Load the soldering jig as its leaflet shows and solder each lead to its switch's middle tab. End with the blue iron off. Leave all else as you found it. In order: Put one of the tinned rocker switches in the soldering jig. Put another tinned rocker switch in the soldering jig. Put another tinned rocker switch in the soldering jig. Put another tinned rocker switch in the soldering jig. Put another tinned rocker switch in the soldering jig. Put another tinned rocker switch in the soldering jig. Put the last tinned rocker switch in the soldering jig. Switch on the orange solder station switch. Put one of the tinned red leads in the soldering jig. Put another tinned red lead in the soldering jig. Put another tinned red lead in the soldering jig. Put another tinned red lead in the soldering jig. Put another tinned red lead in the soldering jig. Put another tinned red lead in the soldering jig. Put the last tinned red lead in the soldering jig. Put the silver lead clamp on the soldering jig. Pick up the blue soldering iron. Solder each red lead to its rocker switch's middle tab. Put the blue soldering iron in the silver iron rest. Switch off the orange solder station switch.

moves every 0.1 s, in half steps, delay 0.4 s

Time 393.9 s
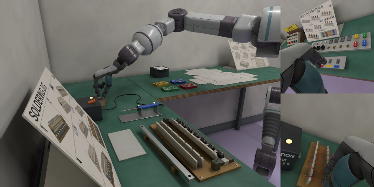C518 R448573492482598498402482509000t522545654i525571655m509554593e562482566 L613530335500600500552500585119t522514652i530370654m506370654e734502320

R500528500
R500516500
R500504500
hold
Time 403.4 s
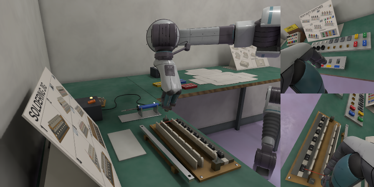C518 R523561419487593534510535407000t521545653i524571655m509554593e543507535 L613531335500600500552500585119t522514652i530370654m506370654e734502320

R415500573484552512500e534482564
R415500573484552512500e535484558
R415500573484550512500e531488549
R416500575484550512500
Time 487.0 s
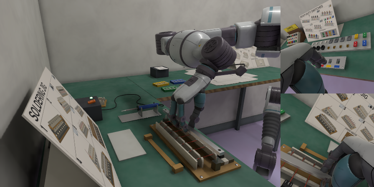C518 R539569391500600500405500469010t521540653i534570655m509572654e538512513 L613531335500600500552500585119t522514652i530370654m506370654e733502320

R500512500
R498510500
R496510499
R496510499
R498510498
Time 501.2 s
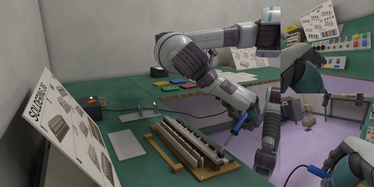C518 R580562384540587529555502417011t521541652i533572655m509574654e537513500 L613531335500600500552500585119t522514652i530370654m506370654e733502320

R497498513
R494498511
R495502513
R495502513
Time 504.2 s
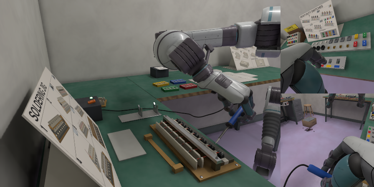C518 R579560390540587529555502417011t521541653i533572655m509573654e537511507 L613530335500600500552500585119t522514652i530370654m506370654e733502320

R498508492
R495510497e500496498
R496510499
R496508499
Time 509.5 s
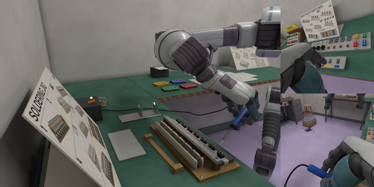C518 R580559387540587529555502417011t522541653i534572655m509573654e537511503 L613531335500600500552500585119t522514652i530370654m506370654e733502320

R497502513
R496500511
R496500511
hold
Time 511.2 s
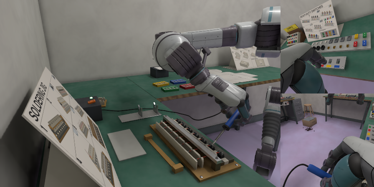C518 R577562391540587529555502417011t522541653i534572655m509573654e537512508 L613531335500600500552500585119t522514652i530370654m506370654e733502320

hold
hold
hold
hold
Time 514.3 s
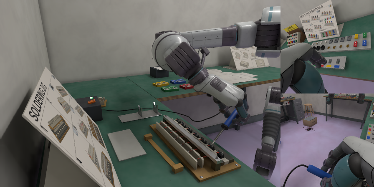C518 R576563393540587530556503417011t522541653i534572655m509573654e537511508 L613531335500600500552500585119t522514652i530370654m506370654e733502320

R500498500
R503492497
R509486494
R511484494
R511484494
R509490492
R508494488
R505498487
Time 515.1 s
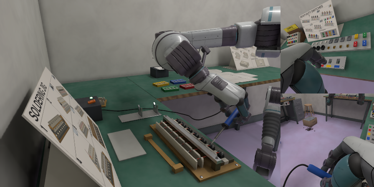C518 R577561392540587530555503417011t522541653i534572655m509573654e537511508 L613531335500600500552500585119t522514652i530370654m506370654e733502320

R505500487
R505502487
R505500487
R505500487
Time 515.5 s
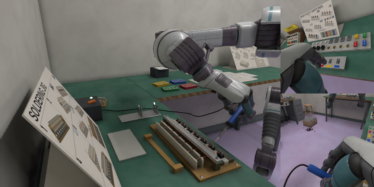C518 R579559391540587530555503417011t522541653i534572655m509573654e537511506 L613530335500600500552500585119t522514652i530370654m506370654e733502320

R505500487
R503502487
R504502489
R506502489
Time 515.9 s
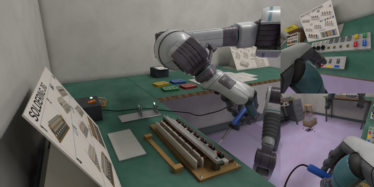C518 R580559388540586530555503417011t522541653i534572655m509573654e537511503 L613531335500600500552500585119t522514652i530370654m506370654e733502320

R506500489e499496488
R503500493e499494496
hold
hold
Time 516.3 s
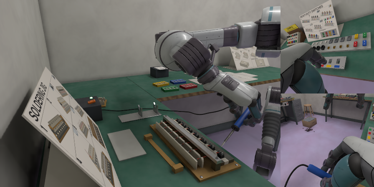C518 R581560385540586530555503417011t522541653i534572655m509573654e537512501 L613531335500600500552500585119t522514652i530370654m506370654e733502320

R500500500
hold
R498504498
R495510497498500500500
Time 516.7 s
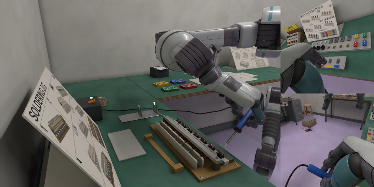C518 R582560383540587530555503417011t522541653i534572655m509573654e536511499 L613531335500600500552500585119t522514652i530370654m506370654e733502320

R493512495
R493510497t504531488i498485494m498487494
R496508499
R498506500
R497502503
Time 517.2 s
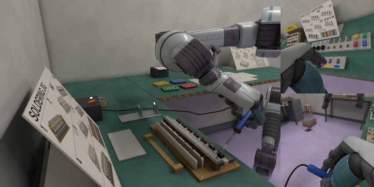C518 R581561383540587529555502417011t522541653i534572655m509573654e536512499 L613531335500600500552500585119t522514652i530370654m506370654e733502320

R497500505
R497500505
R499500504
hold
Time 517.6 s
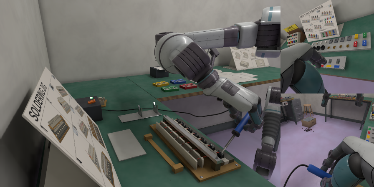C518 R580563383540587529555502417011t522541653i535572655m508573654e536513499 L613531335500600500552500585119t522514652i530370654m506370654e733502320

hold
hold
hold
R498500502
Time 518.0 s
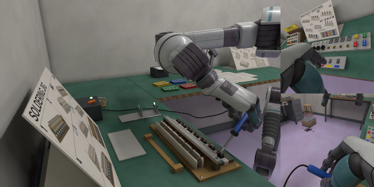C518 R580563384540587529555502417011t522541653i535572655m508573654e537513500 L613531335500600500552500585119t522514652i530370654m506370654e733502320

hold
hold
hold
hold
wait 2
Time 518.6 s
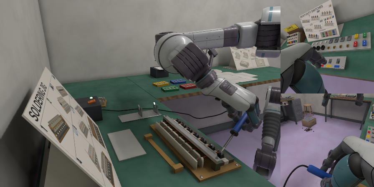C518 R579563384540587529555502417011t521541653i535571655m508573654e537513500 L613531335500600500552500585119t522514652i530370654m506370654e733502320

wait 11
R498500502
hold
hold
Rt506531488i496485494m500487495
hold
hold
hold
hold
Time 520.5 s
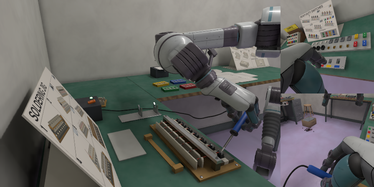C518 R579563384540587529556502417011t521541653i535571655m508574654e537513500 L613531335500600500552500585119t522514652i530370654m506370654e733502320

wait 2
R500498500
R503494497
R509488494
R510484498
R507484505
R501486514
R496492519
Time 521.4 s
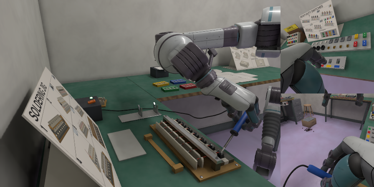C518 R579562384540587529555502417012t522541653i534572655m509574655e537513500 L613531335500600500552500585119t522514652i530370654m506370654e733502320

R492496522
R491500524
R491500524
R490502522
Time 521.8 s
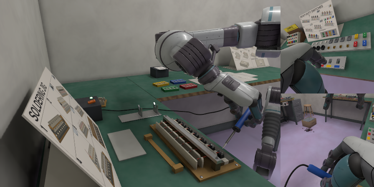C518 R581559385540587529555502417012t522541653i534572655m509573654e536512501 L613531335500600500552500585119t522514652i530370654m506370654e733502320

R490502522e502494518
R490502522e502494518
R490500522e502496520
R491500524e503496522
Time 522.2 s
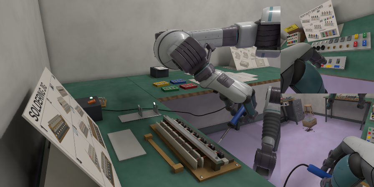C518 R579559390540587529555502417012t522541653i534572655m509573654e537511506 L613531335500600500552500585119t522514652i530370654m506370654e733502320

R491500524e503494522
R490500522
R492500520
R494502518
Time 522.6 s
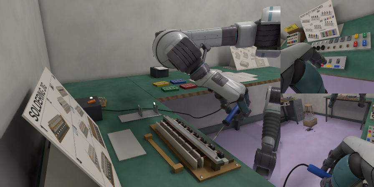C518 R577559395540587529555502417012t522541653i534572655m509573654e537510511 L613531335500600500552500585119t522514652i530370654m506370654e733502320

R496502511
R497500505
hold
hold
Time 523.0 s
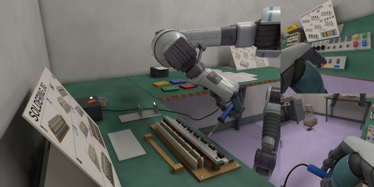C518 R575560400540587529555502417012t522541653i534572655m509573654e538509517 L613530335500600500552500585119t522514652i530370654m506370654e733502320

R495502497
R493506495502500500500
R493510495
R493512495
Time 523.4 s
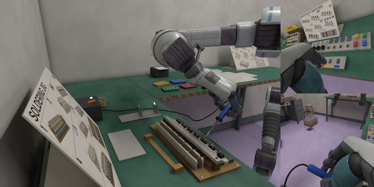C518 R575560401540587529555502417012t522541653i534572655m509573654e538509517 L613531335500600500552500585119t522514652i530370654m506370654e733502320

R494508499
hold
R499502504
R497500505
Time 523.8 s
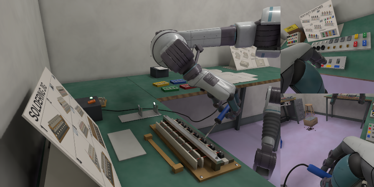C518 R573561400540587530555503417012t522541653i534572655m509573654e538510516 L613531335500600500552500585119t522514652i530370654m506370654e733502320

R497500505
R497500505i497484494m499486494
hold
hold
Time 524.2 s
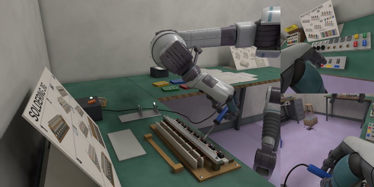C518 R573562401540587530555503417012t522541653i534572655m509573654e538510516 L613530335500600500552500585119t522514652i530370654m506370654e733502320

hold
hold
hold
hold
hold
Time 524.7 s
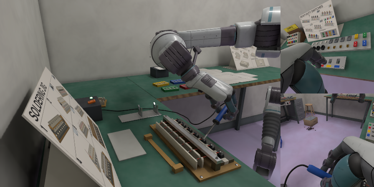C518 R572562402540587530556502417011t522541653i535572655m509574655e538510517 L613531335500600500552500585119t522514652i530370654m506370654e733502320

hold
hold
hold
R500500502
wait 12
R498500502
hold
hold
hold
R500498500
R503494497t507531488m499486493
R507488494
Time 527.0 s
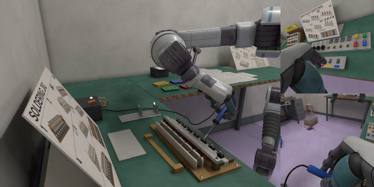C518 R572562402540587530556502417011t522541653i535571655m509574655e538510517 L613531335500600500552500585119t522514652i530370654m506370654e733502320

R508484498
R507484505
R502488510
R499494513
R497498513
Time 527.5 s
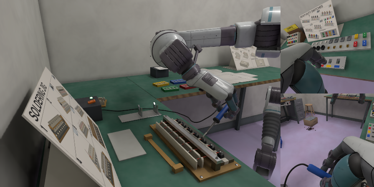C518 R573561401540587530555503417011t523541653i535572655m509573654e538510517 L613531335500600500552500585119t522514652i530370654m506370654e733502320

R497500513
R497500513
R495500513
R495500513
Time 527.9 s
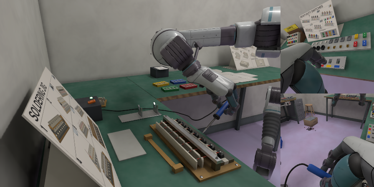C518 R573559404540587529555503417011t523541653i535572655m509573654e539509519 L613530335500600500552500585119t522514652i530370654m506370654e733502320

R494502511
R496502511
R496502511
R494500511
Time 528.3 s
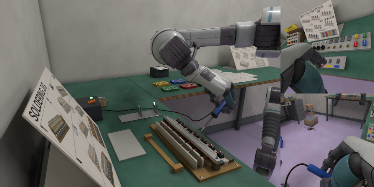C518 R573559406540587529555503417011t523541653i535572655m509573654e539509521 L613531335500600500552500585119t522514652i530370654m506370654e733502320

R494500511
R497500507
hold
hold
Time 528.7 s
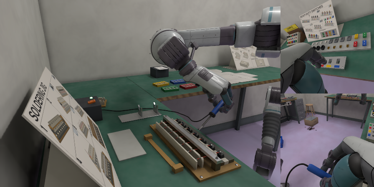C518 R572559409540587529555503417011t523541653i535572655m509573654e540509524 L613531335500600500552500585119t522514652i530370654m506370654e733502320

hold
R499506496
R496510493
R494512493
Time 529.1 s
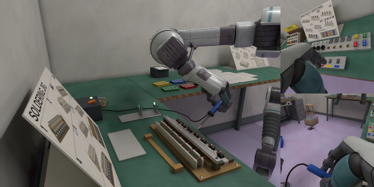C518 R571559410540587530555503417011t523541653i535572655m509573654e540509525 L613531335500600500552500585119t522514652i530370654m506370654e733502320

R495512497
R496508499498500500500t504531488i496483493
R497504503
R497502505
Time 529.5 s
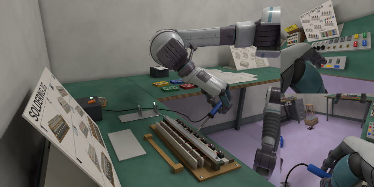C518 R571561409540587530555503417011t523541653i535572655m509573654e540509524 L613530335500600500552500585119t522514652i530370654m506370654e733502320

R499500504
R499500504
R497500505
hold
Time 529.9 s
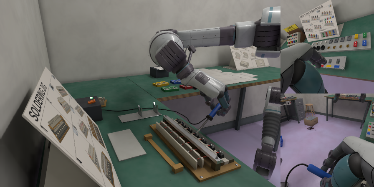C518 R570562409540587529555502417011t522541653i534572655m509573654e540510524 L613530335500600500552500585119t522514652i530370654m506370654e733502320

hold
hold
hold
hold
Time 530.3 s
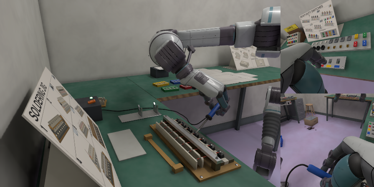C518 R569562410540587529555502417011t522541653i534572655m509573654e540509525 L613531335500600500552500585119t522514652i530370654m506370654e733502320

hold
R500500502
hold
hold
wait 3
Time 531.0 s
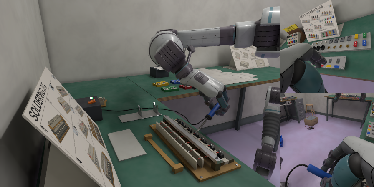C518 R569562410540587529555502417011t522541653i534572655m509573654e540509525 L613531335500600500552500585119t522514652i530370654m506370654e733502320

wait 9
R500500502
hold
hold
hold
R498500500
R498500500502500500500
R500498500
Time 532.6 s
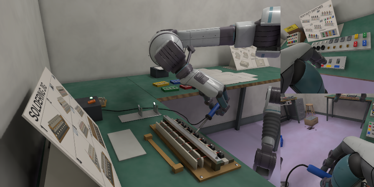C518 R569562410540587529555502417011t522541653i534572655m509573654e540509526 L613531335500600500552500585119t522514652i530370654m506370654e733502320

R505494497
R507488494e499494494
R508484498e500492498
R507484505e501492506
R503490512e503496512
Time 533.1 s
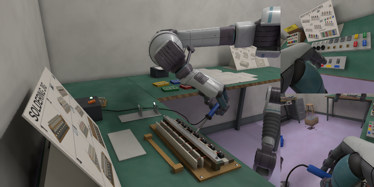C518 R569562410540587529556502417011t522541653i534572655m509573654e540509525 L613531335500600500552500585119t522514652i530370654m506370654e733502320

R497494513e503494514
R497498513
R496498511
R497500513
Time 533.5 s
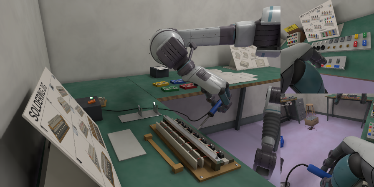C518 R571559411540587529555503417011t522541653i534572655m509573654e540508526 L613531335500600500552500585119t522514652i530370654m506370654e733502320

R495500513
R495502513
R494502511
R494502511
